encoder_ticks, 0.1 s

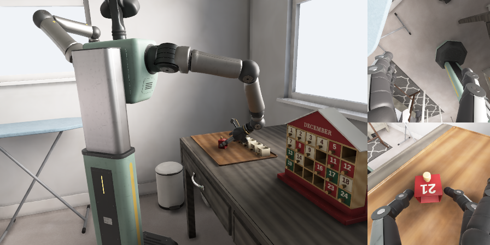R joints 65 70 -115 75 -19 54 117, 437 -381 816, 9 80 -59, 99 -12 -1, 59, tips 0 -39 145, 23 102 129, 0 37 147, -23 103 129. L joints 8 132 0 125 -70 39 -141, 360 430 1197, 0 0 -100, 0 -100 0, 126, tips 0 76 145, 23 -74 147, 0 -74 147, -23 -74 147. Torso joints 796. Base. Camera -940 -756 1303, 88 41 -24, 40 -91 -5
2789,2842,736,2897,1826,2668,3384,59,0,-39,145,23,102,129,0,37,147,-23,103,129,2140,3551,2049,3470,1250,2489,443,126,0,76,145,23,-74,147,0,-74,147,-23,-74,147,796,0,0,2048

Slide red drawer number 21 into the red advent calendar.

2789,2842,736,2897,1827,2668,3384,51,0,-34,145,23,102,129,0,32,147,-23,103,129,2140,3551,2049,3470,1250,2489,443,126,0,76,145,23,-74,147,0,-74,147,-23,-74,147,796,0,0,2048
